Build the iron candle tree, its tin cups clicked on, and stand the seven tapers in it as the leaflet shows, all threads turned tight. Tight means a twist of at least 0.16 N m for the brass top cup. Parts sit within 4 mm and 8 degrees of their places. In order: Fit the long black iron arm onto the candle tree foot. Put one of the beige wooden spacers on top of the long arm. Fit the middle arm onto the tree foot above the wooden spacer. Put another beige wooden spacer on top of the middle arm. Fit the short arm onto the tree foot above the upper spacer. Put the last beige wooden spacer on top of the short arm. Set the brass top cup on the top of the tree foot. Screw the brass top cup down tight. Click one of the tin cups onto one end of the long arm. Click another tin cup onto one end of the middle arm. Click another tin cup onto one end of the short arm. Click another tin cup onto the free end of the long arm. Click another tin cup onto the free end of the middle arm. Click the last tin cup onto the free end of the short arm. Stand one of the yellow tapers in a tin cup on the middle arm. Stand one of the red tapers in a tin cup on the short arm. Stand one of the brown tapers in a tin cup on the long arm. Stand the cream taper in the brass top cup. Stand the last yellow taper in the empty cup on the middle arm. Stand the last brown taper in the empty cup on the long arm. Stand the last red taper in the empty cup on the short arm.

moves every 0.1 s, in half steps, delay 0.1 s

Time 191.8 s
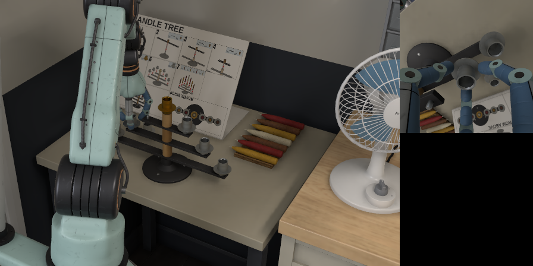C533 R460729615503600500497500600041t500471646i524514646m475514646e460613546

R500456502
R508444517
R517446535
R528476558
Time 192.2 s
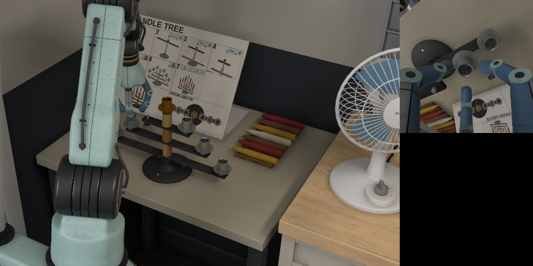C533 R460721617503600499497501600043t500470647i525515647m474515647e460611544

R533508573500498500500
R525540574
R516562565500500502500
R509572555502502502500
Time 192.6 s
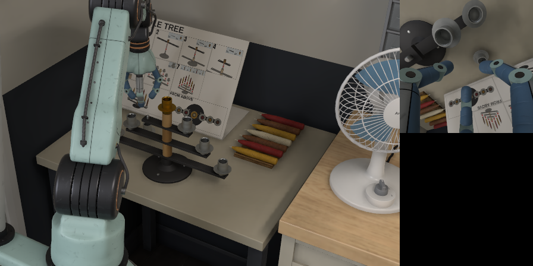C533 R466721631502600499496501600043t500470647i525515647m474515647e462619553

R504568546502502502500
R503554534502502502500
R502538524
R501518512502500502500
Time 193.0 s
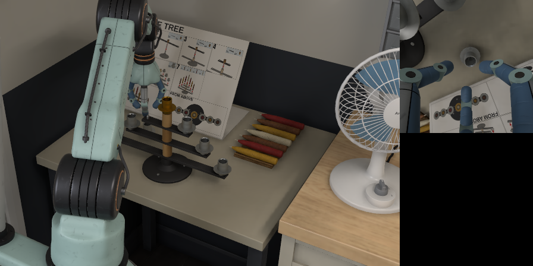C533 R468736641501600499498501600043t500470647i525515647m474515647e463632564

hold
R500500500
R500500500
R500504500
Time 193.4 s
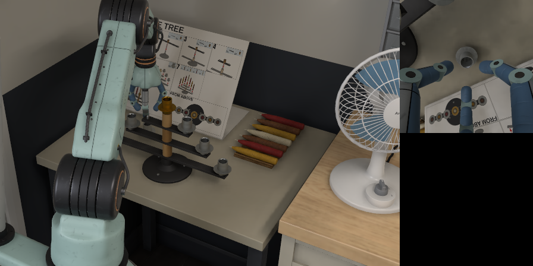C533 R468738642500600500498500600043t500470647i525515647m474515647e464634566

R500522500
R500544500
R500556502
R500556502
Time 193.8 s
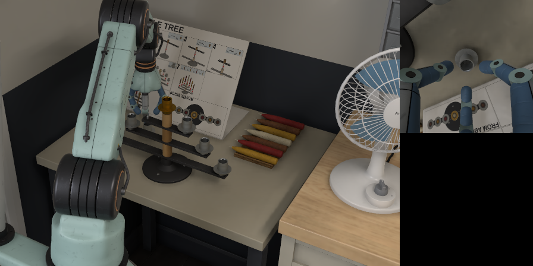C533 R468743643500600500498500600043t500470647i525515647m474515647e464636567

R500544500
R500532500
R500516500
hold
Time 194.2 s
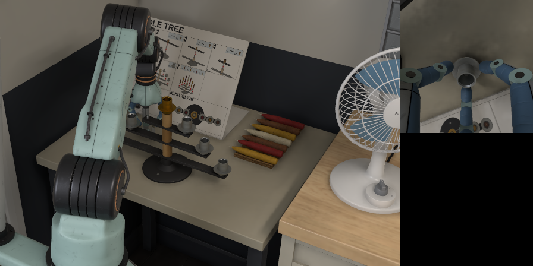C533 R468753643500600500498500600043t500470647i525515647m474515647e464641571

hold
R500500500t500505500i496497500m505497500
hold
Rt500505500i496497500
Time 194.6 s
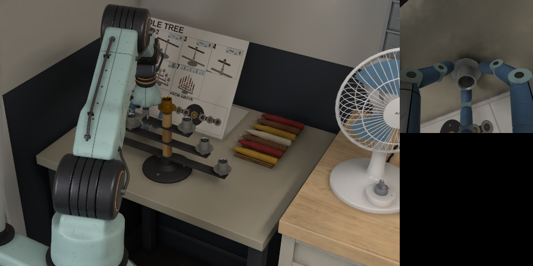C533 R468753643500600500498500600039t500473647i524514647m476514647e464641571

Rt500505500i495497500m505497500
Rt500505500i495498500m505497500
Rt500505500i495498500m505497500
Rt500505500i495497500m505497500
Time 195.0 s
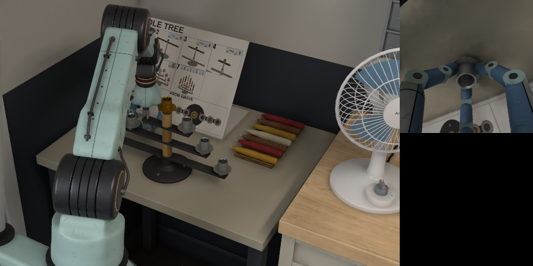C533 R468753643500600500498500600028t500479647i519511647m481511647e464641571

Rt500505498i493496497m507496497
Rt500515492i481489489m520488488
Rt500524486i471483479m531482478
Rm531482477
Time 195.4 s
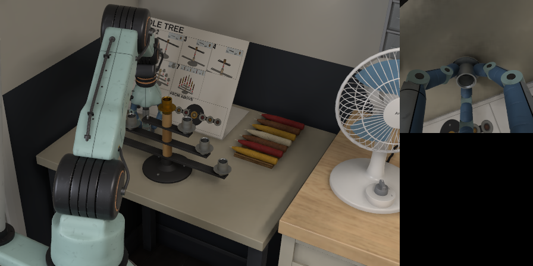C533 R468753643500600500498500600023t500481646i516510646m483510647e464641571

Rt500518491i479485486m519490488
Ri480485486m518490489
Rm517490490
Ri480484487
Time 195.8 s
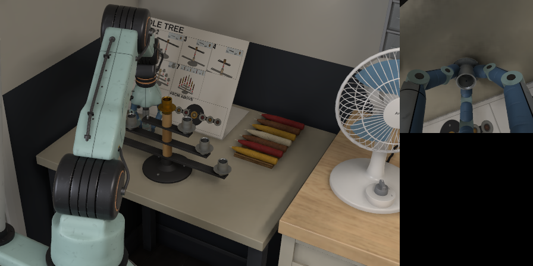C533 R468753643500600500498500600020t500481646i515511646m486508645e464641571

R500496500
R500474500
R500450496i481483486
R502430482
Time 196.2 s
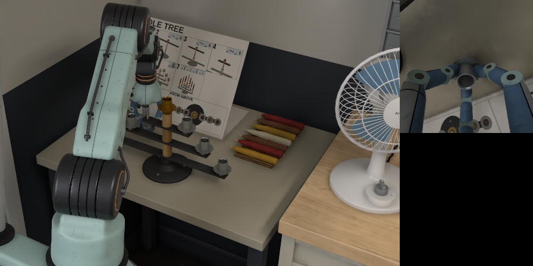C533 R468750643500600500498500600020t500481646i516510646m486508645e464640570

R505418467
R508412455
R507414449500500500500t500521489i477482483m520489487
R507418445t500523487i475480480m523487484
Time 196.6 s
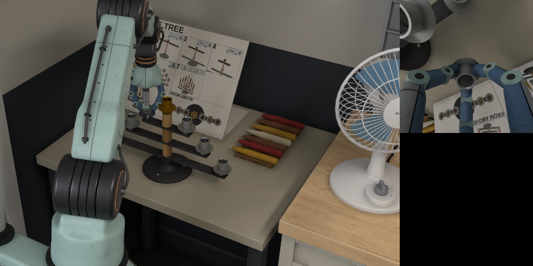C533 R469732635500600500498500600020t500481646i516510646m486508645e464627561

R505420443t500525485i472479477m526485482
R504422439
R504426435
R506432433i472479477
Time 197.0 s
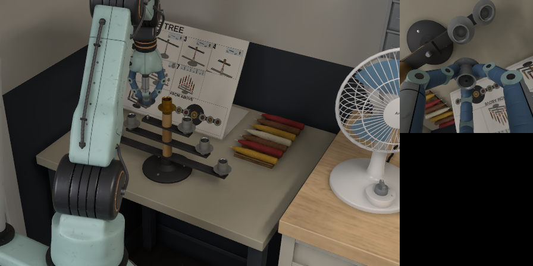C533 R470714622500600501498499600019t500481646i516509646m486508645e464613546

R506440437
R507454447
R507470463
R504486482t501522488i475479480m522487486
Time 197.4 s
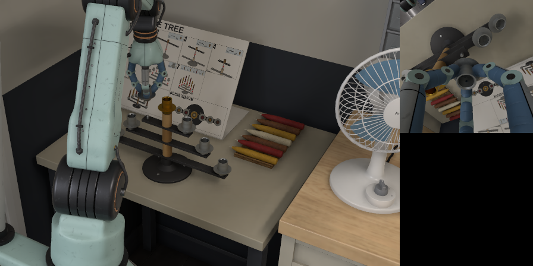C533 R471703610500600501498499600019t500481646i516509646m486508645e464604531

Rt501517491i481482486m516490491
Rt501518491
hold
R500504500t501519490
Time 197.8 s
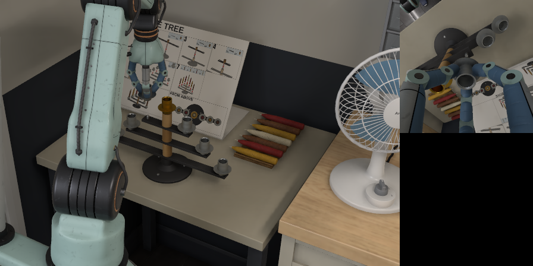C533 R472702608500600500498500600020t500481646i517508646m486508645e463603529

R500526502498500500500
R500550504
R502556504498500502500
R502550502t501519490i480483485m515490491
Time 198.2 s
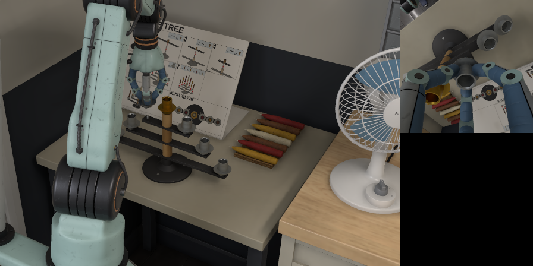C533 R472709609499600499498501600020t500481646i517508646m486508645e464605532

R500540502t501519490
R498532500t501519490m515490492
R498520500497500494500t501520490
R496514502495500490500t501520490
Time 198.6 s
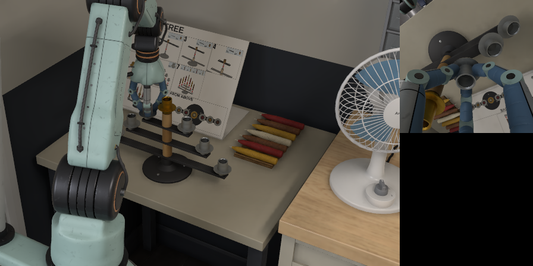C533 R472717609499600498498502600020t500481646i516508646m485508645e465607536

R496514502495500492500
R500520502t501522488i477481482m518489489
R502526500t501523487i474480480m521487487
R502532500500500500500t500525486i470484478m528484478
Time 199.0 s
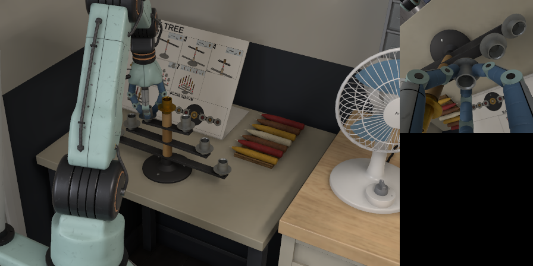C533 R471719609504600496498504600020t500481646i516508645m485508645e464608539

Rm528484479
Ri470484479
R500514500t500524487
R500502500
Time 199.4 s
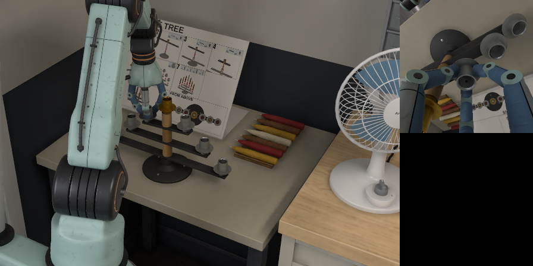C533 R471719609504600496498504600019t500482645i516509645m486508645e464609539

R502496500503500506500
R504492498507500511500
R506490497509500513500
R504490498507500511500t500519491i477487485m522488486
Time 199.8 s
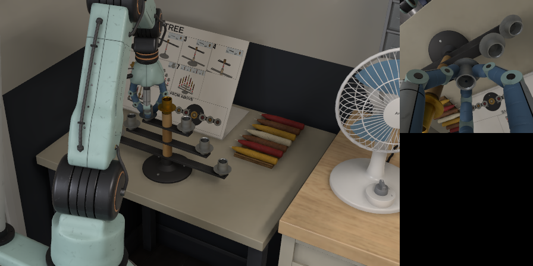C533 R472718609499600499498501600019t500481645i516509645m486508645e465608537

Rt500517492i479488487m519489488
R500498500
Rt500520490i476486485m523487485
Rt500523488i474484482m525486482
Rt500525486i471483479m528484479
